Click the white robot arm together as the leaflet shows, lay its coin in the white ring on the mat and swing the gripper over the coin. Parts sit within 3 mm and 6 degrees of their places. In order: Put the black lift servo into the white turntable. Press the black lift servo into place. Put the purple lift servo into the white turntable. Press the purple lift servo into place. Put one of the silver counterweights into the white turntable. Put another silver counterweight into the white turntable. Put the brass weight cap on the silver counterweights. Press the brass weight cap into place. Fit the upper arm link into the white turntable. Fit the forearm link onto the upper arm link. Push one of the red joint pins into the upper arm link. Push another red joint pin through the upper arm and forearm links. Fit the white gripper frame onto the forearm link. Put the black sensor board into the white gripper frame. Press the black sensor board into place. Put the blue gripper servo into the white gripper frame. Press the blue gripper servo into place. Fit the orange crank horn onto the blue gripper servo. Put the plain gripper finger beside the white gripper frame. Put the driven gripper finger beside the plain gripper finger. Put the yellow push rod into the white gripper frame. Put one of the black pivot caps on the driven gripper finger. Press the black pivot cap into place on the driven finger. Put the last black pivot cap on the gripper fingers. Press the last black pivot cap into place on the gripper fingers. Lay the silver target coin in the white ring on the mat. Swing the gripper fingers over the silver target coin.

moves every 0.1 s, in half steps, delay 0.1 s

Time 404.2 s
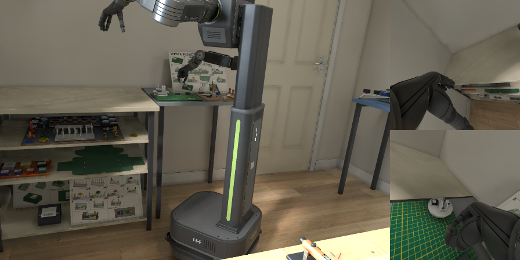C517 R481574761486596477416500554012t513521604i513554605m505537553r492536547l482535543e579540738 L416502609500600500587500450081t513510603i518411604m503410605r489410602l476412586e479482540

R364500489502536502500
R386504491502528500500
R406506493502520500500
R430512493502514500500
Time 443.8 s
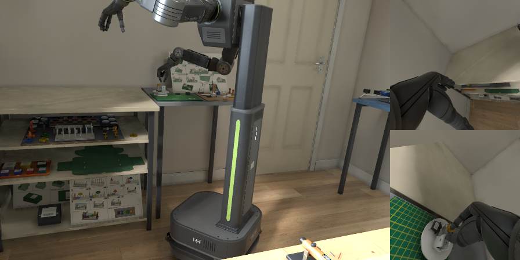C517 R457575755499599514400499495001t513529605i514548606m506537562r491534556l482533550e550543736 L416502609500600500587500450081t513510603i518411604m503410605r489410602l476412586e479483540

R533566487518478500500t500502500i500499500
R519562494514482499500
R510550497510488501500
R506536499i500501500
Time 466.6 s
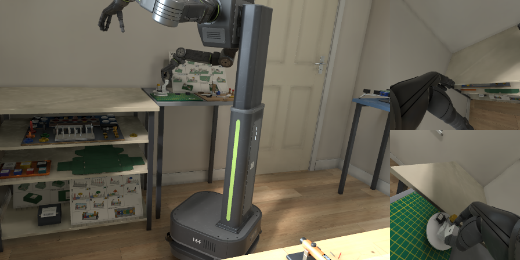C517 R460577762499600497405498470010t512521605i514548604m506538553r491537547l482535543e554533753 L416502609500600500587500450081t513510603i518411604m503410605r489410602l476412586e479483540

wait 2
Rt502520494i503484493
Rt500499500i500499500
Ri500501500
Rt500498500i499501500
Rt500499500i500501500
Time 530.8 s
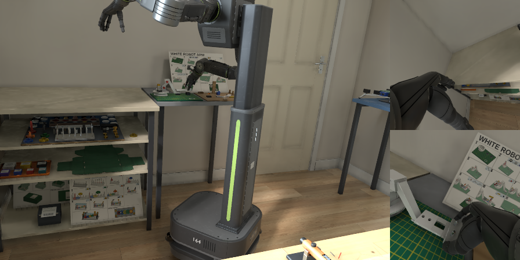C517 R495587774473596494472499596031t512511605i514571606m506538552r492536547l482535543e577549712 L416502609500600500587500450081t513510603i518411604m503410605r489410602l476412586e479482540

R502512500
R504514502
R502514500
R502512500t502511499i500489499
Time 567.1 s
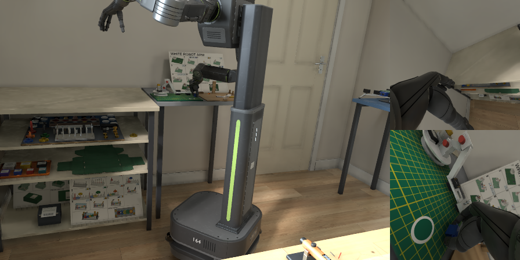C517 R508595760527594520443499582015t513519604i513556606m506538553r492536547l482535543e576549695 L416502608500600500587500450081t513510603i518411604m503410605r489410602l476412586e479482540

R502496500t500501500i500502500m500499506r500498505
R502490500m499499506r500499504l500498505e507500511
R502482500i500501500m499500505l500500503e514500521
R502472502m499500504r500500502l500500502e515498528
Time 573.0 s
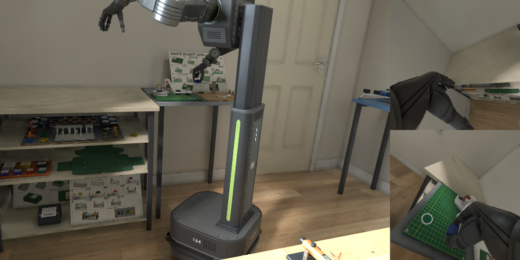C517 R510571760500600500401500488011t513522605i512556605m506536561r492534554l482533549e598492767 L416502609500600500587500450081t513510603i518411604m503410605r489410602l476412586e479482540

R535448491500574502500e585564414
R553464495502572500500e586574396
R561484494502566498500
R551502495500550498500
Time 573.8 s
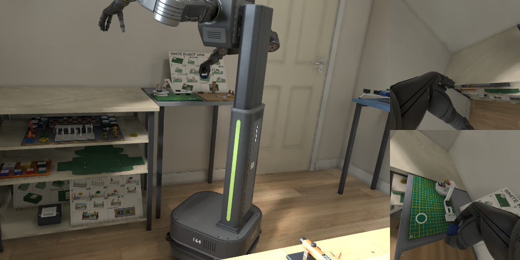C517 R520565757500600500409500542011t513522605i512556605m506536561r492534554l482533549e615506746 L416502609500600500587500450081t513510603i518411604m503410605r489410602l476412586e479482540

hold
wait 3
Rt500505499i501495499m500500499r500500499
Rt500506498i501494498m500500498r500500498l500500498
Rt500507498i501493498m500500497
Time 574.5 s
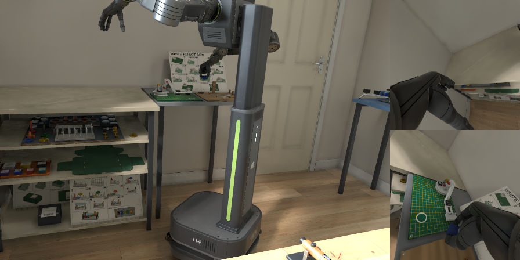C517 R521565757500600500410500543011t513522605i512556605m506536561r492534554l482533549e615506745 L416502609500600500587500450081t513510603i518411604m503410605r489410602l476412586e479482540

Rr500500498l500500498
Rm500500497r500500498l500500498
Rr500500498
Rl500501499
hold
Rm500501499r500501499
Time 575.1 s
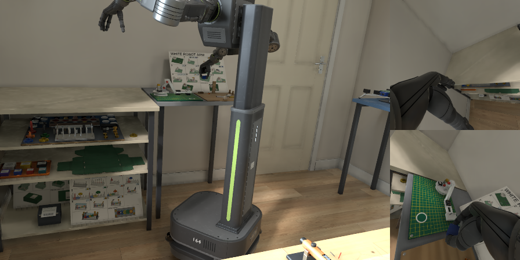C517 R521565757500600500410500543010t512523604i513555605m506536557r492534551l482534545e615506745 L416502609500600500587500450081t513510603i518411604m503410605r489410602l476412586e479482540

R496498500502502500500
R486494499506506497500
R470494499513512493500
R450498501521520488500
R442512500530528483500
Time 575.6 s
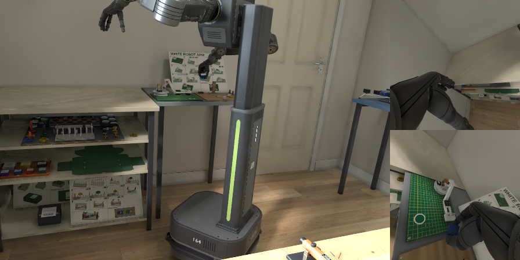C517 R518565757502600504411500546010t512523604i513555605m506537556r492535550l482534545e613509745 L416502609500600500587500450081t513510603i518411604m503410605r489410602l476412586e479482540

R444530501534532481500
R450542499534532481500e403654398
R460542496530528485500e401674298
R481544492524524482500e400656247
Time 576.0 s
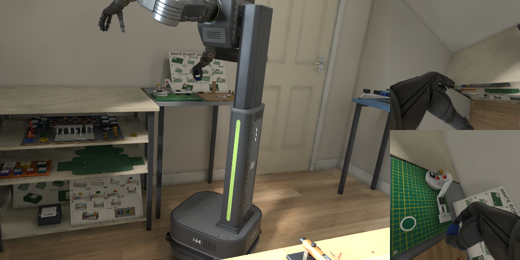C517 R510569759514597519420500560010t512523604i513555605m506537556r492535550l482534545e600526743 L416502609500600500587500450081t513510603i518411604m503410605r489410602l476412586e479482540

R495542491518522482500e410606284
R503544492516520479500e429556357
R500546496518522480500
R498560500522526476500
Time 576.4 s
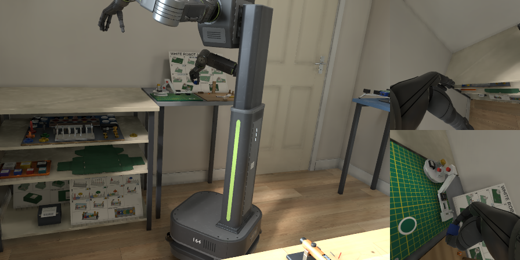C517 R508576758526593526428500569010t512523604i513555605m506537556r492535550l482534545e586546711 L416502608500600500587500450081t513510603i518411604m503410605r489410602l476412586e479482540

R496570502525530474500e433520443
R494570499525528474500e427516439
R496562498520522478500e434512437
R498548498513514485500e451506449
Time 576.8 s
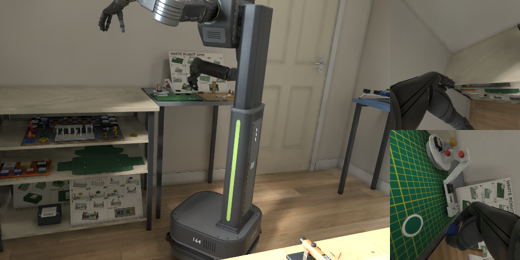C517 R507585758542585532439500579010t512523604i513555605m506537556r492535550l482534545e576550702 L416502609500600500587500450081t513510603i518411604m503410605r489410602l476412586e479482540

R502536498507508491500e467502463
R504522500
hold
hold
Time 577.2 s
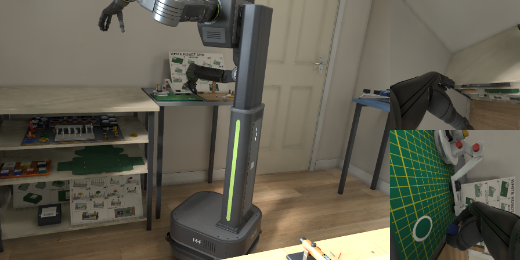C517 R507591758548581533443500582010t512523604i513555605m506537556r492535550l482534545e569550695 L416502609500600500587500450081t513510603i518411604m503410605r489410602l476412586e479482540

hold
hold
R502500500
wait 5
R502500502
hold
hold
hold
R502506500
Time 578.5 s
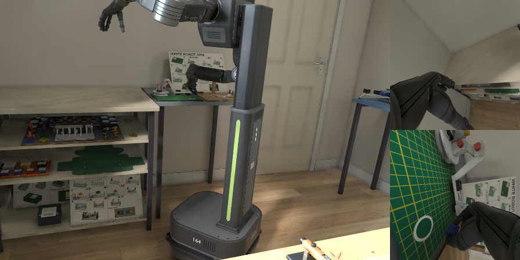C517 R507591758548581533443500582010t512523604i513555605m506537556r492535550l482534545e569550695 L416502609500600500587500450081t513510603i518411604m503410605r489410602l476412586e479482540

R502512500
R502518500
R504520500
R504518500
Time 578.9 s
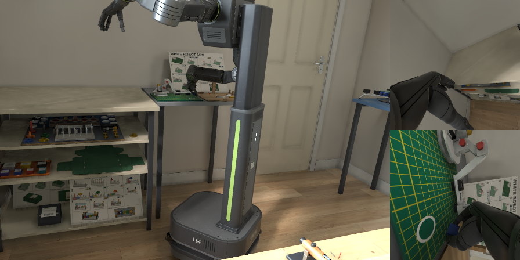C517 R507593758548581534443500582010t512523604i513555605m506537556r492535550l482534545e569550695 L416502609500600500587500450081t513510603i518411604m503410605r489410602l476412586e479482540

R502514500
hold
R500506500
R500504500
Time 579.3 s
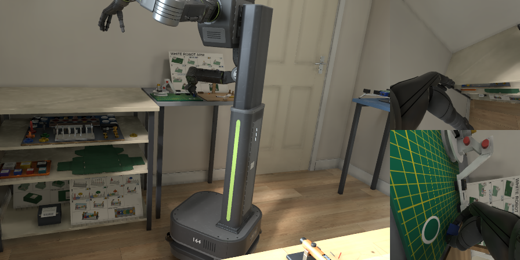C517 R507595758548581533443500582010t512523604i513555605m506537556r492535550l482534545e569550695 L416502609500600500587500450081t513510603i518411604m503410605r489410602l476412586e479482540

R498504498
hold
Rt502506499i501494499
hold
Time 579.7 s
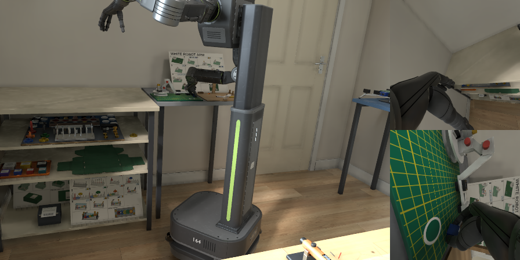C517 R507596758548581534443500582010t512523604i513555605m506537556r492535550l482534545e568550695 L416502608500600500587500450081t513510603i518411604m503410605r489410602l476412586e479482540

hold
Rt501503499i501497499
Rt499500500i500500499
Rt500499500i500501500
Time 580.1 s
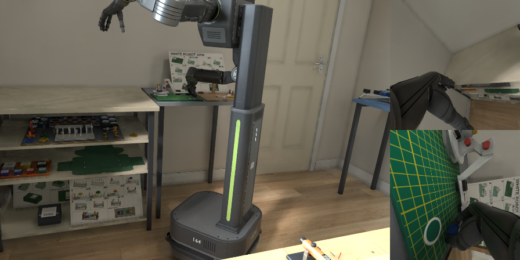C517 R507596758548581534443500582011t512523604i513555605m506537556r492535550l482534545e568550695 L416502608500600500587500450081t513510603i518411604m503410605r489410602l476412586e479482540

Rt500498500i500502500
Rt500498500i500502500
Rt500497500i500503500
Rt500492500i500510500m500499503r500500502l500500501
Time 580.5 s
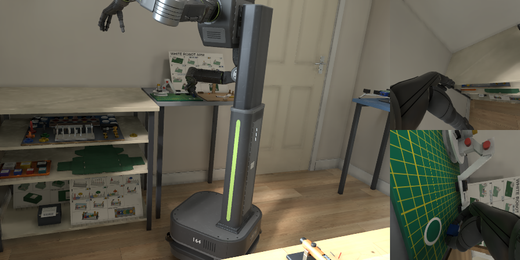C517 R507596758548581533443500582014t512521604i513557605m506537556r492535550l482534545e568550695 L416502609500600500587500450081t513510603i518411604m503410605r489410602l476412586e479482540

Rt501489500i500514500m500499504l500500502
Ri501515500m500500505
Ri501511500r500500502
Ri500502500m499500503l500500501
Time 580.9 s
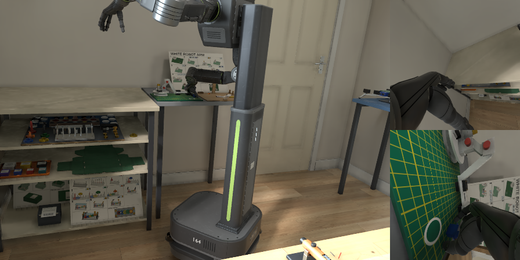C517 R507596758548581533443500582030t512511604i513571605m506537560r492535552l482534547e568550695 L416502609500600500587500450081t513510603i518411604m503410605r489410602l476412586e479482540

Ri500498500r500500502l500500501
Ri500496500l500500501
Rt501505500i500494500r500499502l501499502
Rt501513499i501488500m500500498r500499499l501499500
Rt501517498i501484499m501500497r500500498l500500498
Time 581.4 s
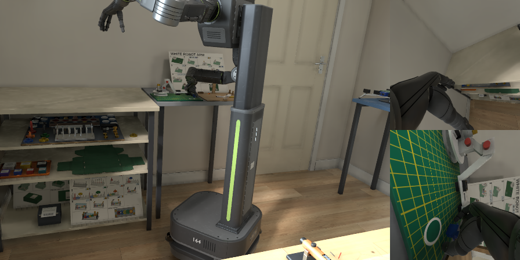C517 R507596758548581533443500582029t512511604i513569605m505536562r492534555l482533549e568550695 L416502609500600500587500450081t513510603i518411604m503410605r489410602l476412586e479482540

Rt501510499i501489499l500500498
Rt501500500i500497499m500500497r500500498l501500498
Rt499486502i499511501m500500503r500500502l500500501
Rt499483501i499514501r500500502
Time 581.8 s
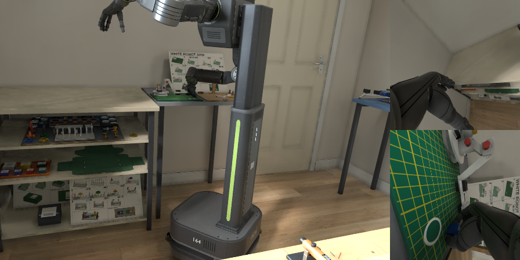C517 R507596758548581533443500582013t513522603i513558604m505537559r492534552l482533547e568550695 L416502609500600500587500450081t513510603i518411604m503410605r489410602l476412586e479482540

R504496500t500484501
R504490502t501490500i500507500r500500502l500500501
R502478502t500499500i500501500l500500501
R502466502t500504500i500498500
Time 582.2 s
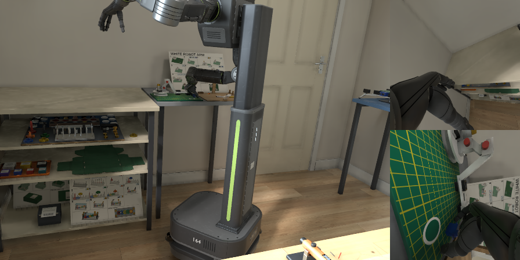C517 R507595758548581533443500582037t513505605i512572605m506537563r492534555l482533548e568550695 L416502609500600500587500450081t513510603i518411604m503410605r489410602l476412586e479482540

R502458500i500497500l500500501
R502458500i500497500r500499500l501499501
R502466500
hold
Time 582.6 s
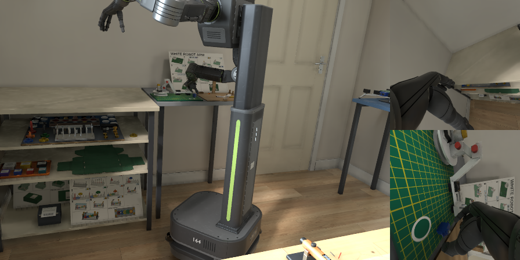C517 R507589758548581533443500582031t513509605i513569605m506537563r492534555l482533550e568550694 L416502609500600500587500450081t513510603i518411604m503410605r489410602l476412586e479482540

hold
hold
hold
hold
R504496500498488504500t500505500i500494500
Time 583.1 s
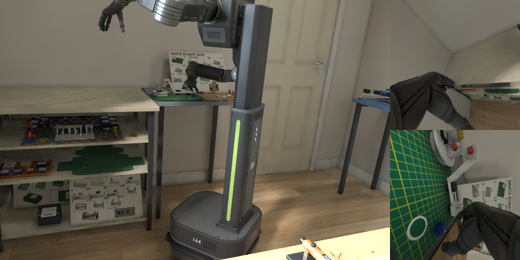C517 R507587758548581533443500582030t513510605i513569605m506537563r492533555l482533550e568550694 L416502609500600500587500450081t513510603i518411604m503410605r489410602l476412586e479482540

R504494500493474507500t500510500i500489500
R506492501489456513500t500511500i500489500
R508492503484446517500t500509500i500495500e595482555
R510494501482438518500t500504500i500497500e607474577
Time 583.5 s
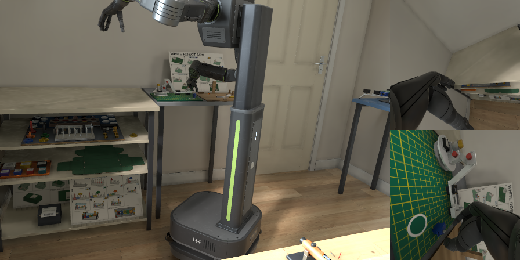C517 R507587758540584537432500573016t513519605i513558605m506537563r492533555l482533550e573550695 L416502609500600500587500450081t513510603i518411604m503410605r489410602l476412586e479482540

R508496501480434516500t500503499i500495499
R508496501478434516500t501514496i502483495m500500498r500501498l500501499
R506496501477434514500t500505499i500495499m500500499r500501500l500501500
R506496501475434512500t500498501i500504501m499500500l500500501
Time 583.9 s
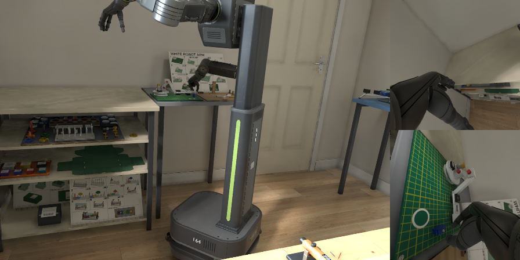C517 R507586758520590538411500546002t513528603i514548603m506537562r492534555l482533549e589545707 L416502609500600500587500450081t513510603i518411604m503410605r489410602l476412586e479482540

R506496503473434509500m500500501r500500501
R506496505471432507500m500500501
R506496505471432505500
R505496507472434501500
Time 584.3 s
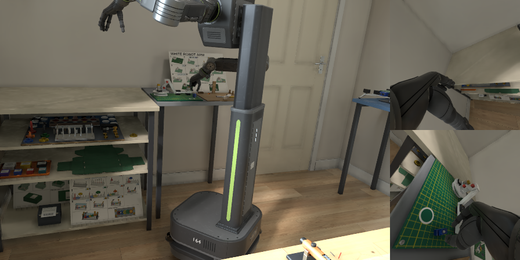C517 R507586758503595530401499512010t513523605i513555605m505537562r492534555l482533550e600535726 L416502609500600500587500450081t513510603i518411604m503410605r489410602l476412586e479482540

R503496506472434499500
R503496508472434495500
R505496511473436493500
R507496515475438492500e445422593
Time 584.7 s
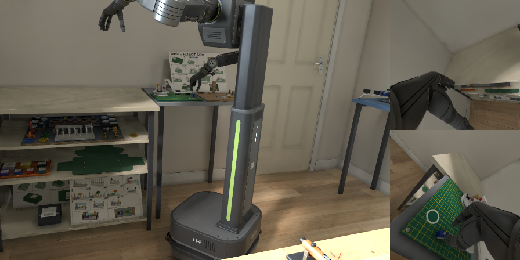C517 R506586757495599515403499475011t513523605i513556605m505537563r492534555l482533551e601518751 L416502609500600500587500450081t513510603i518411604m503410605r489410602l476412586e479482540

R506496517475440490500
R503498512479450492500
R499502506484462494500
R498502500490476499500
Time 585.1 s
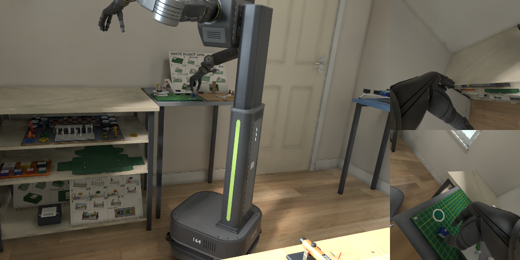C517 R507586758498600502415500447011t513523605i513556605m505537563r492534555l482533551e593509762 L416502609500600500587500450081t513510603i518411604m503410605r489410602l476412586e479482540

hold
hold
hold
hold
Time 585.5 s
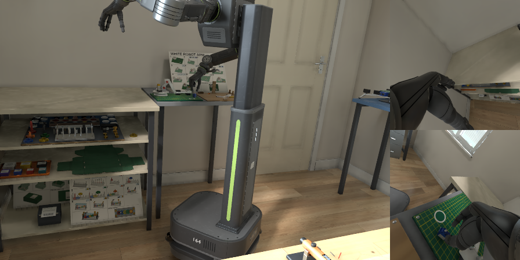C517 R507586758498600499419498441011t513523605i513556605m505537563r492534555l482533551e590511763 L416502609500600500587500450081t513510603i518411604m503410605r489410602l476412586e479482540

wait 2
R502512500
R502524498
R502532498500500498500
R502532496
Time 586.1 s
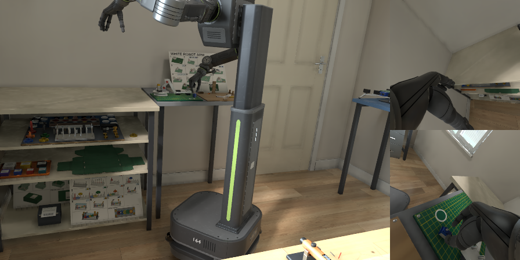C517 R507589758498600499419498441011t513523605i513556605m505537563r492534555l482533551e590513762 L416502609500600500587500450081t513510603i518411604m503410605r489410602l476412586e479482540

R504522498
hold
hold
hold
